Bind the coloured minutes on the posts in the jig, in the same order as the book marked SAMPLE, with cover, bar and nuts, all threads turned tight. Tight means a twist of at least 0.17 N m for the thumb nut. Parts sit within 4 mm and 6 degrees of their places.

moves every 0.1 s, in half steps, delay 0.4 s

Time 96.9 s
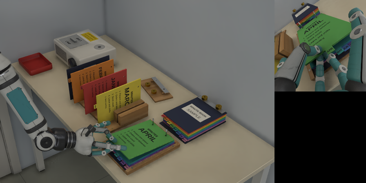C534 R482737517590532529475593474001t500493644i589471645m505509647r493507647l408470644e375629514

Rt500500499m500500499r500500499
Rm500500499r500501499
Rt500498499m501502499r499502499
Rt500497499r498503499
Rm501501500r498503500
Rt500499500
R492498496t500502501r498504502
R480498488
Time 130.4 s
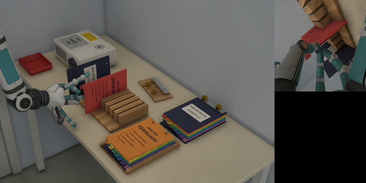C534 R445721568571535561435500576013t500486646i613463629m508512647r491512647l393465634e369602532

R508498506
hold
hold
Rt500501500m499498500r502498500l495499495
Rt500504500m497496500r504496500
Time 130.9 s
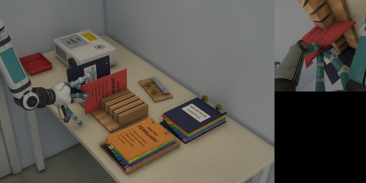C534 R450721572571534561435500576013t500486646i613463629m508512647r491512647l393465634e370604535

Rm497496500r503496500
Rt500505500m496495499r504495499
Rt500505500m495494501r505494501
Rt500501499m498498498
Rt500511493i497501503m492491492r508490492l497499497
Rt500521484i494502505m487483483r513483482l499500500
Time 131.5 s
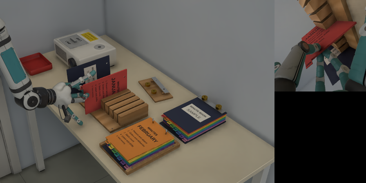C534 R450721571571534561435500576008t500488646i613463629m507510647r493510647l392465634e370605535

R496496498t500528478i494502505m483478479r517479476l503501502
R488480494t500526479i494502505m484479480r516479478l505502504
R480464488t500526480i494502505r516479480l506502505
R476454483i494502505l506502504
R474450481i494502504l506502504
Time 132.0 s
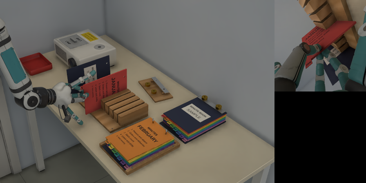C534 R450721571571534561435500576002t500490646i612464630m506507647r494506649l392465634e370605535

R474446481i494502504m484478481
R474442483502500498500i494502504l505502503
R484430490506498490500i493502504r516479481l505502503
R496422494510498480500i493502504
R514438484503500474500m484478480l504501502
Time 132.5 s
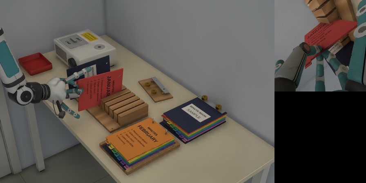C534 R446713568572534561435500576001t500492645i602467638m505507646r494507647l400468640e365596533

R527464469489502472500i496502502
R535486459477502471500
R537500455473502475500i497501501l503501501
R537506451470502477500
R535508451468502477500
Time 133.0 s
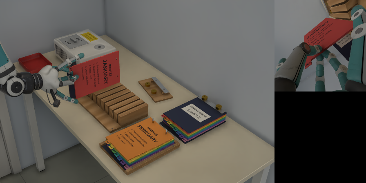C534 R444696565575523562435505576001t500492645i593470644m505507646r494507647l406470643e358587531

R535508453469504475500
R535506453468504477500r516480482l501500500
R535506453468504477500
R535506451468504477500
R535506453468502477500
